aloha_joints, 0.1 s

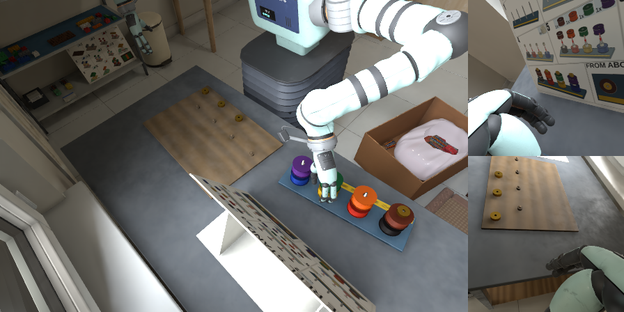R joints 40 94 -24 105 144 -94 12, 423 -366 902, -45 -3 -89, 64 69 -34, 81, tips 13 -10 103, 18 89 104, 3 90 105. L joints 97 97 -100 113 -148 89 -97, 499 470 863, 0 0 -100, -46 -89 -1, 39, tips 13 -14 104, 20 -65 106, 5 -65 105. Torso joints 161. Base. Camera 873 617 1500, -38 -47 -80, -72 70 -7
[1.697, 1.694, -1.742, 1.974, -2.580, 1.556, -1.686, 0.48, 0.013, -0.014, 0.104, 0.020, -0.065, 0.106, 0.005, -0.065, 0.105, 0.699, 1.644, -0.427, 1.829, 2.505, -1.633, 0.206, 1.00, 0.013, -0.010, 0.103, 0.018, 0.089, 0.104, 0.003, 0.090, 0.105, 0.161, 0.000, 0.000, 0.000]

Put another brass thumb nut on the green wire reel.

[1.711, 1.563, -1.724, 1.976, -2.610, 1.662, -1.626, 0.48, 0.013, -0.014, 0.104, 0.020, -0.065, 0.106, 0.005, -0.065, 0.105, 0.698, 1.644, -0.427, 1.829, 2.505, -1.633, 0.206, 1.00, 0.013, -0.010, 0.103, 0.018, 0.089, 0.104, 0.003, 0.090, 0.105, 0.160, 0.000, 0.000, 0.000]
